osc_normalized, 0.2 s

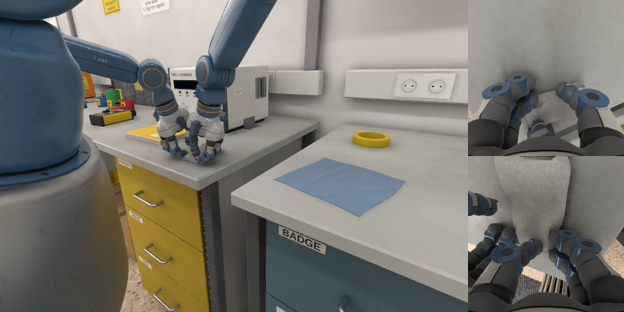R 455 -275 907, 20 24 -95, -61 -73 -31, 8, tips 0 -16 116, 15 15 118, -15 15 118. L 525 -225 908, 24 -25 -94, 66 -67 34, 24, tips 0 25 116, 15 -22 118, -15 -22 117. Camera -198 -318 1135, 93 -7 -35, -9 -100 -4

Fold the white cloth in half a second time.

[0.004, 0.007, -0.007, -0.052, 0.055, -0.001, 0.87, 0.000, 0.000, 0.000, 0.000, 0.000, 0.000, 0.000, 0.000, 0.000, 0.000, 0.000, 0.000, 0.000, 0.000, 0.000, 0.56, 0.000, 0.000, 0.000, 0.000, 0.000, 0.000, 0.000, 0.000, 0.000]
